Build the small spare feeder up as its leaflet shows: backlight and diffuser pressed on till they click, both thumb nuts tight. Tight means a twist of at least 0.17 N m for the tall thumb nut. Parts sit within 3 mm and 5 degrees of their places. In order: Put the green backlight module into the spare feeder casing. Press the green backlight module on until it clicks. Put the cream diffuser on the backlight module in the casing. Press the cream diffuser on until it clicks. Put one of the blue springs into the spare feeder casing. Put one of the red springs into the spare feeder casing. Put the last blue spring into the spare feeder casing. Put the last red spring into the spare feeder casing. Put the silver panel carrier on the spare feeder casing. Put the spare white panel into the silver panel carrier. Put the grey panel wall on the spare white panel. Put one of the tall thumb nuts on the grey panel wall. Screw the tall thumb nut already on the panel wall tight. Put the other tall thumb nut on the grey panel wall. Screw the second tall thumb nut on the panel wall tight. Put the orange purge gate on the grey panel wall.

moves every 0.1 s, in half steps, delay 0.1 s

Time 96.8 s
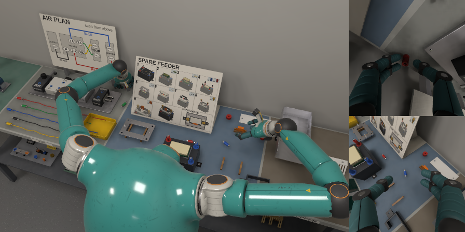C549 R568749443461574555581500559059t500461645i512538646m488538646e604690340 L428788553494591541407510465026t500522645i512479646m488479646e386725471

hold
hold
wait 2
Lt500497500i500503500m500504500
Lt500496500i500504500m500505500
hold
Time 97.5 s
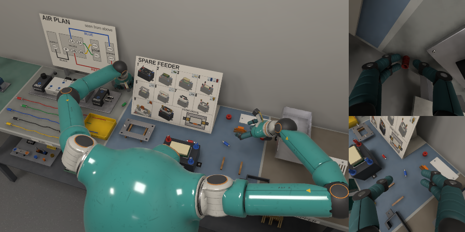C549 R568749443461574555581500559059t500461645i512538646m488538646e604690340 L428789554495591541407510465022t500520645i512480646m488482647e386725471

Lt500496500i500504500m500505500
Lt500496500i500504500m500505500
Li500504500m500505500
Lt500496500i500505500m500505500
Lt500496501i500505500m500505500
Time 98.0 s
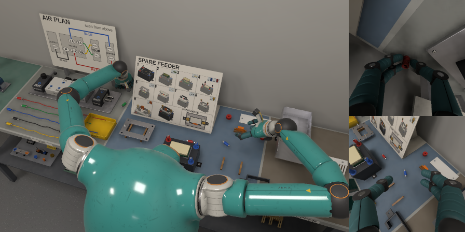C549 R568749443461574555581500559059t500461645i512538646m488538646e604690340 L428789554495591541407511465011t500514645i512484647m488488647e386725471

Li500505500m500505500
Lt500501500i500505500m500500499
Li500505500
Lt500495498i500502499m500504499
L497504501t500490497i500504498m500507498
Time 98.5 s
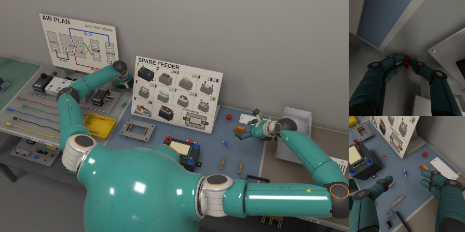C549 R568749443461574555581500559059t500461645i512538646m488538646e604690340 L428789554495591541407511465009t500514646i512487647m488489646e386725471

Lt500487495i500507497m500510497
Li500509496m500510496
Lm500508497
Li500510496m500504498
L500498500i500511496
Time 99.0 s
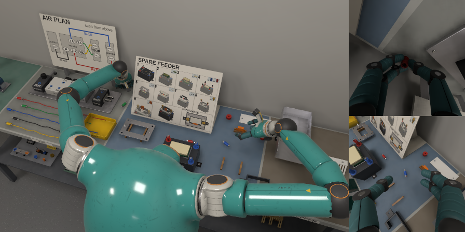C549 R568749443461574555581500559059t500461645i512538646m488538646e604690340 L428789554495591541407511465002t500510644i512486646m488496645e386725471

L501494498m500502499
L500488492t500493498i500510497m500501500
L501482484t500495498i500509497m500500501
L500476475
L499476468m500501499
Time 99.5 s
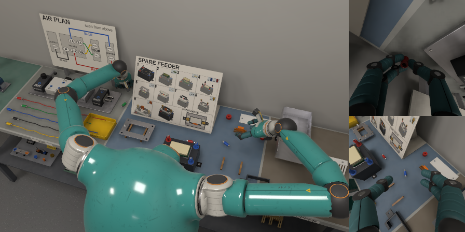C549 R568749443461574555581499559059t500461645i512538646m488538646e604690340 L428785550494591541407510465003t500510645i512486647m488495646e383723470

L498484479
hold
L500500500
hold
L499496497
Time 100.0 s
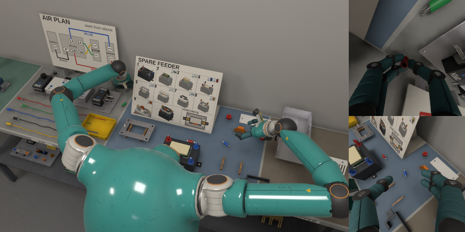C549 R568749443461574555581500559059t500461645i512538646m488538646e604690340 L428783548494591541407510465002t500510645i512486647m488495645e381722469

L495482484
L487466469
L478450455
L479444445500502500500
L495444442497510501500
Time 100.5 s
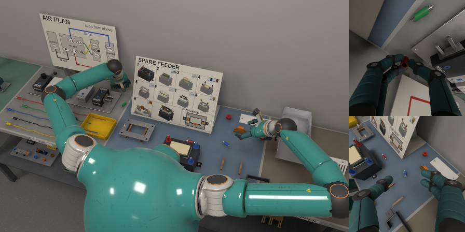C549 R568749443461574555581499559059t500461645i512538646m488538646e604690340 L424773538495591542407511465002t500510645i512486647m488495645e372715464

L513454437494520500500t500493498i500511496m500502500
L526468424492530500500t500492497i500512495m500503499e471468478
L533482410491536501500
L534490404491538501500
L535492402491540501500
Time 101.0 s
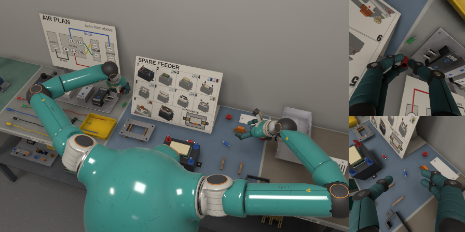C549 R568749443461574555581500559059t500461645i512538646m488538646e604690340 L431766517504593537401508491002t500510645i512487647m488495645e364708458

L535494402489540501500
L535494402489538501500
L535494402491538501500
L539492403491540501500
L540492406489542501500e507490504
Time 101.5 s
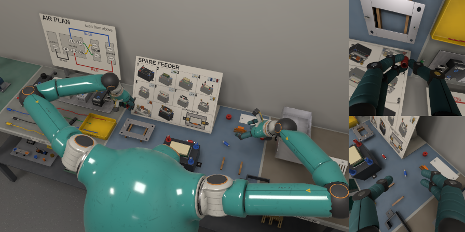C549 R568749443461574555581500559059t500461645i512538646m488538646e604690340 L441764490514596526404507527002t500510645i512487647m488495645e361705455

L543492409489542503500
L546492414491542503500
L550492419492542504500t500494497m500501499
L552494426492544506500t500495498i500510496m500501500
L554494429494544506500m500499500
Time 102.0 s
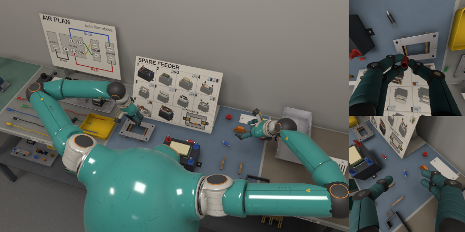C549 R568749443461574555581499559059t500461645i512538646m488538646e604690340 L453762468518597513419507558002t500510645i512487647m488495645e366706460

L555492433494542506500t500495498
L555492438494542506500
L557492440493542508500e588504540
L557494438493542508500e594500536
L557494440496542507500
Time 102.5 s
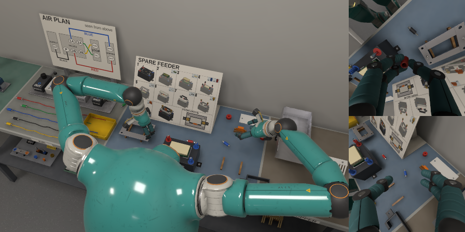C549 R568749443461574555581499559059t500461645i512538646m488538646e604690340 L468760450514599501448506585003t500510645i512487647m488495645e386709472

L553496443496540507500
L547494450494536505500
L538498458494530505500
L525504472497520503500
L516506484499510502500
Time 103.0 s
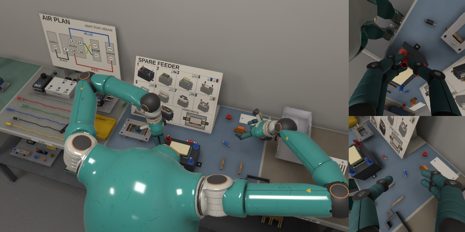C549 R568749443461574555581500559059t500461645i512538646m488538646e604690340 L480760436507600493479508597003t500510645i512487647m488495645e412710478

L509504492500504500500
hold
hold
hold
L499508497503500497500
L499514496506500495500
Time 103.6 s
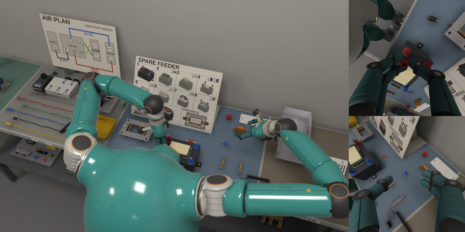C549 R568749443461574555581500559059t500461645i512538646m488538646e604690340 L482760435507600494481508598003t500510645i512487647m488495645e414710478

L499514497
L500510500
L500510500
L500512500
L500512500
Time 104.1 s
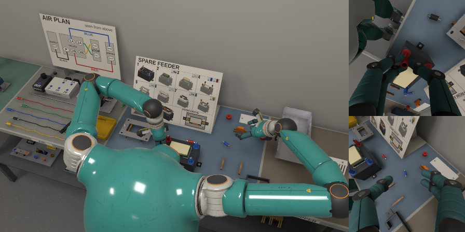C549 R568749443461574555581500559059t500461645i512538646m488538646e604690340 L481764435508600496481506598003t500510645i512487647m488495645e414712478

L500512500
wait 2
L500500500
hold
L500502500
L500512500
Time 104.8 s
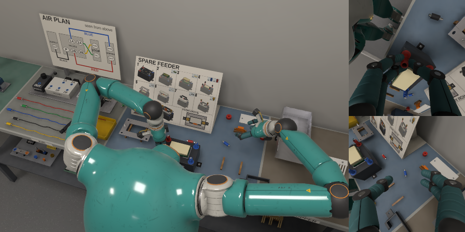C549 R568749443461574555581500559059t500461645i512538646m488538646e604690340 L481766435508600496481506598003t500510645i512487647m488495645e414714478

L500522500
L500526500
L500522500
L500514500
hold
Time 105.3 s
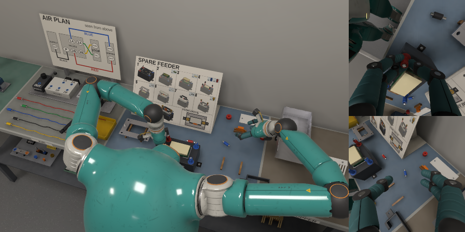C549 R568749443461574555581500559059t500461645i512538646m488538646e604690340 L481771435508600496481506598003t500510645i512487647m488495645e414717478

hold
L500500500t500496499i500508497
L500498500t500499500i500503499
Lt500501500i500499500m500499500
L500498500t500502500i500498500m500497500
L500496500t500503499i500497499m500496500
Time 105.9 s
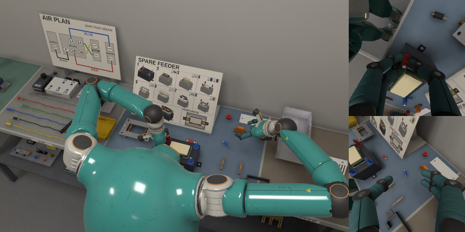C549 R568749443461574555581500559059t500461645i512538646m488538646e604690340 L481771435508600496481506598004t500511646i512486647m488495645e414718477

L500494500t500504500i500496500m500495501
L500492500t500512500i500488500m500482501
L498488499t500520501i500481500m500472501
L498480499t500526500i500476500m500471501
L497476501t500528500i500473500m500472501
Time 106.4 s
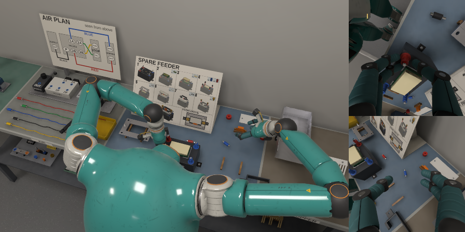C549 R568749443461574555581500559059t500461645i512538646m488538646e604690340 L481769435508600496481506598029t500523646i512474647m488479646e414716478

L487476507500504500500t500528500i500472500m500473500
L472482510501510503500t500526500i500476500m500472500
L448500519503518503500t500517500i500483499
L429518532503526503500t500513499i500492499m500489499
L424530547503530505500
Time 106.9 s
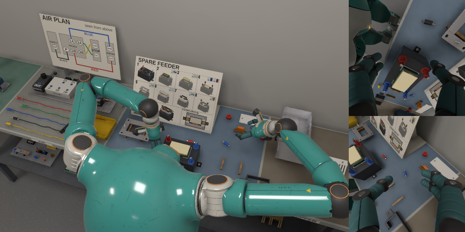C549 R568749443461574555581500559059t500461645i512538646m488538646e604690340 L473765438507600497491504599112t500564646i512435647m488435647e401713476

L428532563503530505500
L438530577503528505500t500500499
L452528588503526503500t500499500
L462526593503524503500e450492478
L469522593503522503500
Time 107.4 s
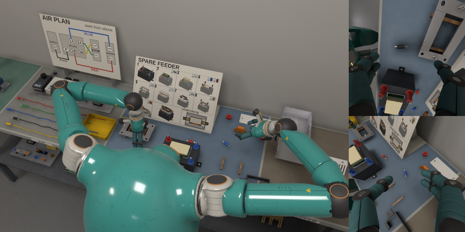C549 R568749443461574555581500559059t500461645i512538646m488538646e604690340 L456773458503600498517502599117t500568645i512434647m488434647e380714469

L473518586503520503500
L478516571503516503500
L483512555504512501500
L490508539502508501500
L495504522
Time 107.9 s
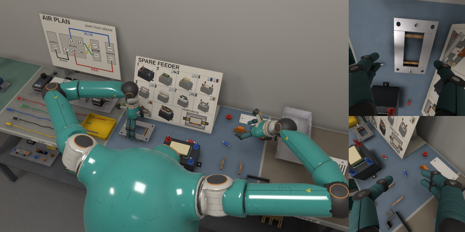C549 R568749443461574555581499559059t500461645i512538646m488538646e604690340 L450777476500600499531500595117t500568645i512434647m488434647e376714467

L498502506
hold
hold
L500516500i500499500
L497532501503500499500
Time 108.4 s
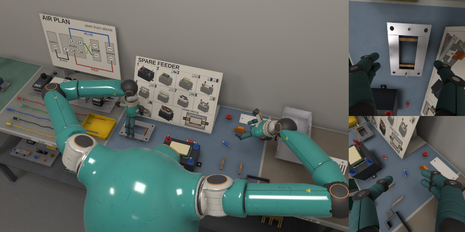C549 R568749443461574555581500559059t500461645i512538646m488538646e604690340 L449778479500600500532500595117t500568645i512434647m488434647e376714467

L497542501
L499542502
L500536500
L500526500
L500514500502500501500
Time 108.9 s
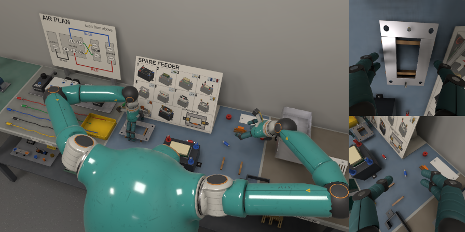C549 R568749443461574555581500559059t500461645i512538646m488538646e604690340 L449788479501600501532499595118t500568645i512433647m488434647e376720467

hold
hold
hold
Lt500491500i500509500m500509500
Lt500488500i500512500m500512500
Lt500489500i500511500
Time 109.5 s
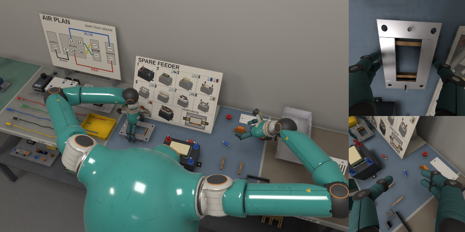C549 R568749443461574555581500559059t500461645i512538646m488538646e604690340 L449790479500600501532499595109t500563646i512437647m488438647e376720467

Lt500496501i500503501m500503501
Lt500487502i500509502m500509502
Lt500476501i500517502m500518502
Lt500474500i500519501m500520501
Lt500472498i500522500m500523500
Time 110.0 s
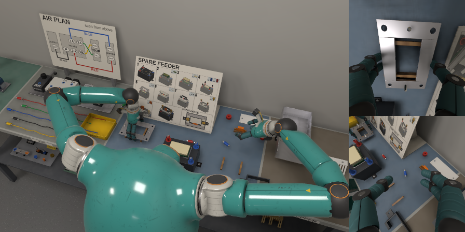C549 R568749443461574555581499559059t500461645i512538646m488538646e604690340 L449789479500600502532498595097t500557646i512443647m488443647e376720467

L500498500
L500496500i500522500m500523500
L500488500t500472499
L500480500
L500472500
L500466500
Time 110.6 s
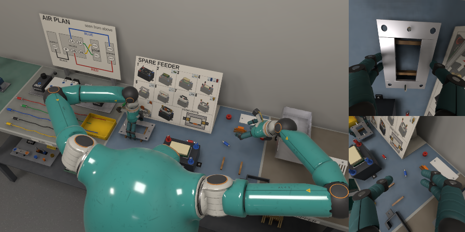C549 R568749443461574555581500559059t500461645i512538646m488538646e604690340 L449787479500600501532499595096t500557646i512444647m488444647e376719467

L500472500t500473499i500521500m500522500
L500486500
hold
hold
L500478500t500474499i500520500m500521500
L501454498
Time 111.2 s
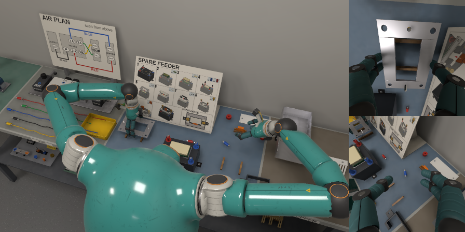C549 R568749443461574555581500559059t500461645i512538646m488538646e604690340 L449782479500600501532499595096t500557646i512444647m488444647e375716467

L506434495
L514428488t500475499e511462506
L536434472m500520500e531468516
L556446455i500519500e553480525
L570460444t500475500i500518500m500519500e570490530
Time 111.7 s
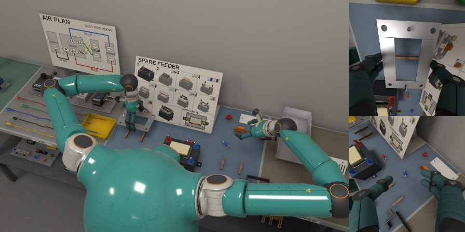C549 R568749443461574555581499559059t500461645i512538646m488538646e604690340 L454765475501600501532498595096t500557646i512444647m488444647e381708470

L575470440
L576478438t500477500m500518500
L574480437i500517501
L576480438498502499500t500478500
L576480438m500517500
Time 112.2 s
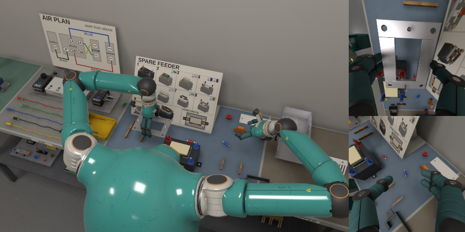C549 R568749443461574555581500559059t500461645i512538646m488538646e604690340 L475758458500600501532499595096t500557646i512444647m488444647e405707477

L576480438t500479500i500516500
L576480438498500499500
L573490441
L568502444t500480501i500515501m500516501
L546522462t500481501i500514501m500515501
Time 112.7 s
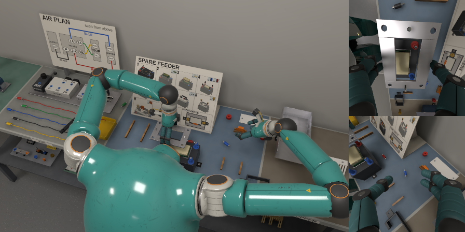C549 R568749443461574555581499559059t500461645i512538646m488538646e604690340 L493754443500600500533500594096t500557646i512444647m488444647e427704477

L523540480t500482501
L509542492m500514501
L501532496
L500514500500500500500
hold
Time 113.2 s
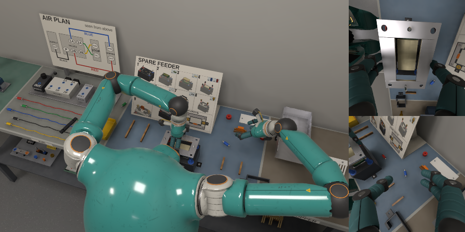C549 R568749443461574555581500559059t500461645i512538646m488538646e604690340 L500763438500600500533500594097t500557646i512444647m488444647e435709475

hold
hold
hold
L498508499501500498500
L498514499503500497500
L498514499
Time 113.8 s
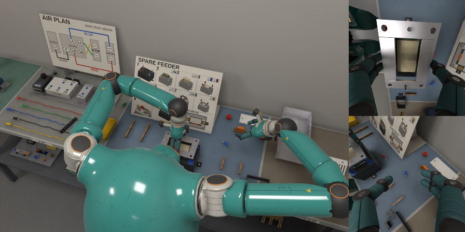C549 R568749443461574555581500559059t500461645i512538646m488538646e604690340 L500764438501600500533499594097t500557646i512444647m488444647e435710475

L500508500t500480500m500515501
L500506500
L500506500
L500508500
L500508500i500515501m500516501
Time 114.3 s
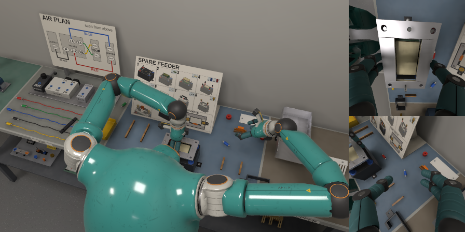C549 R568749443461574555581500559059t500461645i512538646m488538646e604690340 L500767438501600501533498594097t500557646i512444647m488444647e435711476

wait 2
Rt500499500
Rt500494502i500506502m500506502
Rt500483504i500517503m500517503
Rt500472502i500526502m500526502
Rt500470498i500526499m500526499
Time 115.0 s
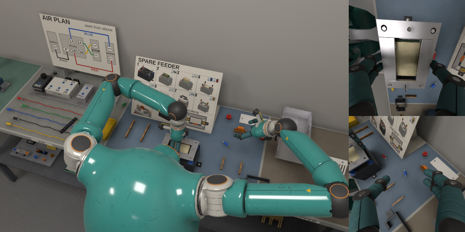C549 R568749443461574555581500559081t500450648i512548649m488548649e604690340 L500767438501600501533498594097t500557646i512444647m488444647e435712476

Rt500481497i500520497m500520497
Rt500490497i500512497m500512497
hold
hold
R504506508496512501500t500504500i500496500m500496500 Lt500485501i500512501m500512501
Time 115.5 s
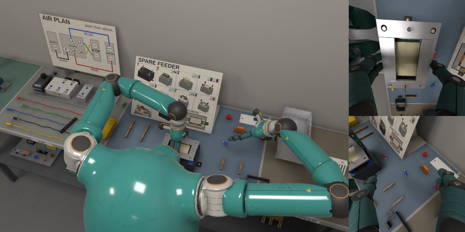C549 R568749443461574555581500559126t500425645i512573646m488573647e604690340 L500767438501600501533498594097t500557646i512444647m488444647e435712476

R508512515491526501500t500513500i500487500m500488500 Lt500495501i500504501m500504501
R509518524487538500500m500488500 L500498500t500501500i500499500m500499500
R512522529485546502500t500510500i500489500m500489500 Lt500502500i500498500m500498500
R515524532483552501500t500507500i500489500m500489500e510514547 L500496500t500503500i500497500m500497500
R518524535483556501500t500505500i500488500m500489500e509516557 L500494500t500504500i500496500m500496500
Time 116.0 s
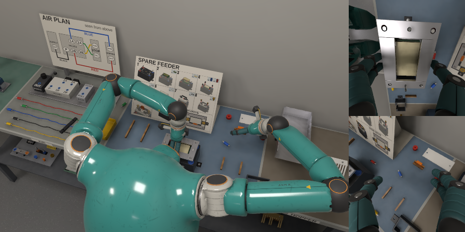C549 R572754449480581556596506526100t500440646i512557647m488558647e606694347 L500767438501600501533498594102t500560646i512441647m488441647e435712476

R518524537483558501500t500505500i500488500m500489500 L500492500t500509500i500492500m500492500
R518524537481560500500t500506500i500488497m500489498 L500486500t500507500
R518526537481560500500t500508499i500489492m500489493 L500480500
R518526537482558503500t500508499i500494495m500495497 L499474504
R518526537484558505500t500509498i500497495m500495494 L493470508503504503500
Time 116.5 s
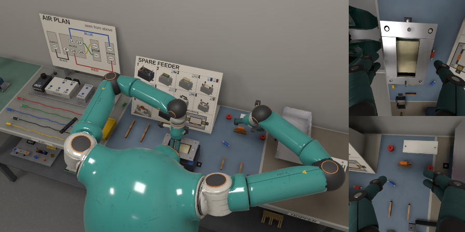C549 R577761458504588547597507477074t500449646i512540642m488541643e608700363 L500763438501600501533498594118t500568646i512433647m488434647e435710476

R520526538486558506500t500509495 L486470517506512506500
R520528538487558508500t500503498i500499499m500499499 L476472530510524509500
R518528537486558510500t500503502i500497499m500497499 L466476542511534512500
R520526538488558511500t500503496i500500499m500500499 L461478551514540515500e470460501
R520526538490558512500t500505499i500498500m500497499 L458478554516542516500e467442498
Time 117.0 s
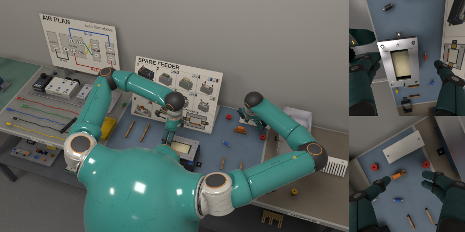C549 R582768468517595528570508429063t500457644i512537639m488538640e604707383 L493756446495599510551494586118t500569646i512433647m488433647e432704476

R520526538491558514500t500508497i500496499m500496499 L457480551516542516500e465448497
R520528538493558515500t500500498i500501500m500501500 L454482553516542516500e462454494
R522526538495556515500t500499496 L454480553518542516500e459452491
R522526536495556517500t500497497 L454478553519542514500e454462492
R523528534495558517500 L454482553519544514500e447478496
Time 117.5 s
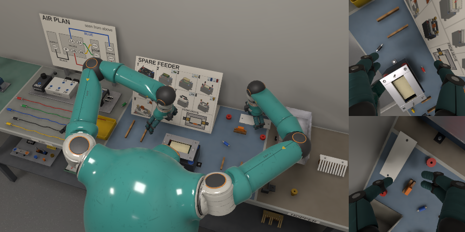C549 R588776479512599510517508402059t500462638i512537638m488537639e596714400 L480750462488594531584493554118t500569646i512433647m488433647e419688474

R520526536497556516500t500499500 L453482556519544512500
R519520533498550514500 L453480556520542509500
R517520526496542511500 L454482555521542507500
R512514521498532508500 L452482554522542505500
R508510515500522506500 L452482554522542503500
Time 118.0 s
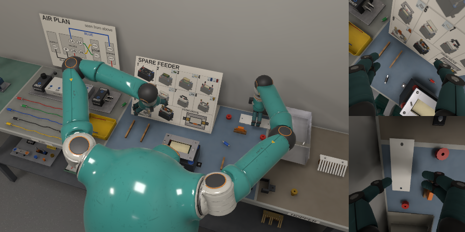C549 R593782486503600503475504403060t500461638i512538638m488538639e589718409 L468745476496587550598493520118t500569646i512433647m488433647e403686473

L452482554523544501500
R502502501500504500500 L454482555521544500500
L452482554521542498500
L452482554522542496500
L452482554523542495500
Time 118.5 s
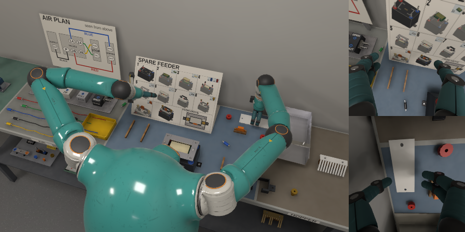C549 R593783487501600503468504405060t500461638i512538638m488538639e587719411 L455739492522573564597494475118t500569646i512433647m488433647e368688457

L454484555523542495500
L454484553522542496500
L458484548520538496500
L467486540516532495500
L473490531512524495500
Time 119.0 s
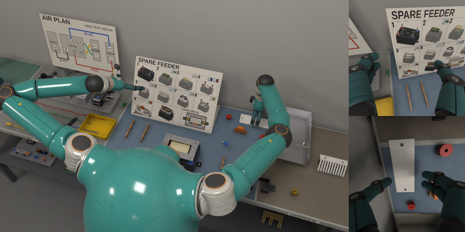C549 R593783487501600503468504405060t500461638i512538638m488538639e587719411 L444735505545561565583498444118t500568646i512433647m488433647e351689439

L486494519507514498500
hold
hold
hold
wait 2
R501500503
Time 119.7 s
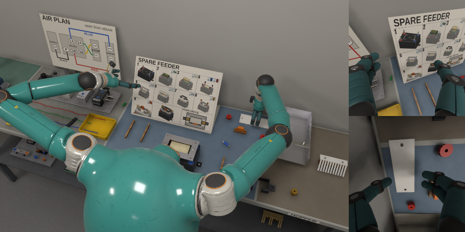C549 R593783487501600503468504405060t500461638i512538638m488538639e587719411 L442734508552557563577500437118t500568646i512433647m488433647e348688433

hold
R500500500
hold
hold
R503516505
R506532508
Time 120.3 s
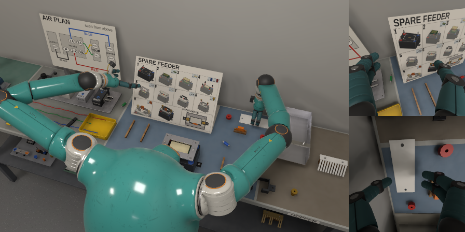C549 R594783487501600503468504405060t500461638i512538638m488538639e587719411 L442734508552557563578500437118t500568646i512433647m488433647e348688433

R506542508
R506542508
R503538503
R502528501
R500514500
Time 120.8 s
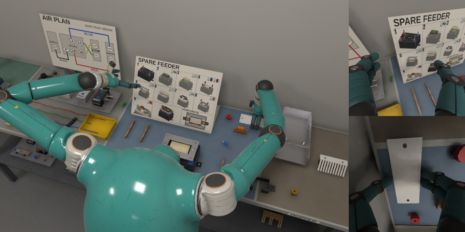C549 R595792489501600503468503405060t500461638i512538638m488538638e583724414 L442734508552557563578500437118t500568646i512433647m488433647e348688433

R500514500500500500500i500500501
hold
Ri500501502m500502502
Rt500502498i500496495m500496495
Rt500505493i500495494m500495494
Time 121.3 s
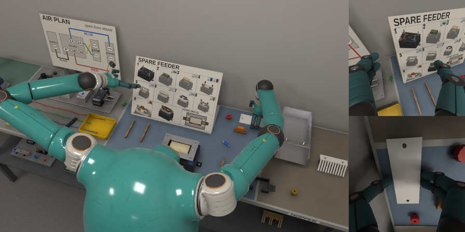C549 R595793489501600502468503405059t500461638i512537638m488537638e582724415 L442734508552557563578500437118t500568646i512433647m488433647e348688433

Rt500506493i500495494m500495494
Ri500496497m500496497
Rt500502500i500500501m500501500
Rt500501504i500498500m500498500
Rt500501505
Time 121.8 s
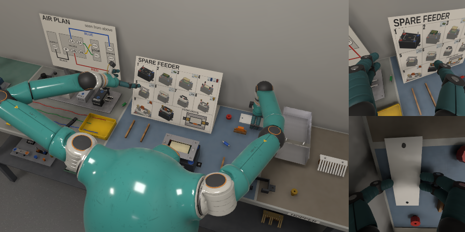C549 R595794489501600503468504405050t500465632i512532632m488532632e583725414 L442734508552557563578500437118t500568646i512433647m488433647e348688433

Rt500503501i500496497m500496498
R501506498t500504499i500496498
Rt500505498i500496498m500496498
Rt500506497i500495499m500495499
Ri500494498m500494498
